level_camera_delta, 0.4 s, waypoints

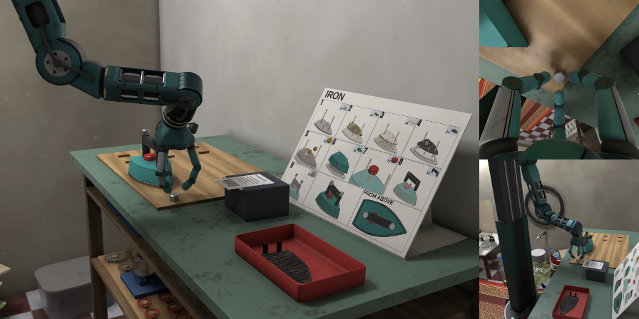R -152 390 1199, 0 100 0, 56 0 -83, 34, tips 0 -25 152, 22 13 152, -22 12 152. Base. Camera 440, 0 26 96, 100 -1 0

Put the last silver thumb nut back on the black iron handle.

R500525499t500500500i500500500m500500500 B500500500
